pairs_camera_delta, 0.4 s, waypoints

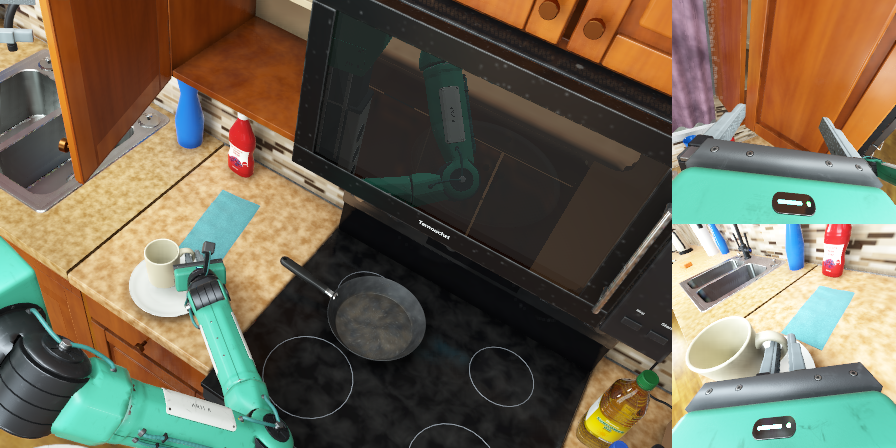R -341 76 1594, -35 -40 85, 94 -12 33, 12. L -532 -357 1151, 94 -5 32, 26 72 -64, 110. Camera 2303, 14 -65 -74

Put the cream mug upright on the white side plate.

R: position x=-1 y=+9 z=+10 rotation rx=+0.0 ry=-0.3 rz=+0.1 grip=-12 | L: position x=+0 y=+0 z=+0 rotation rx=+0.1 ry=+0.0 rz=+0.0
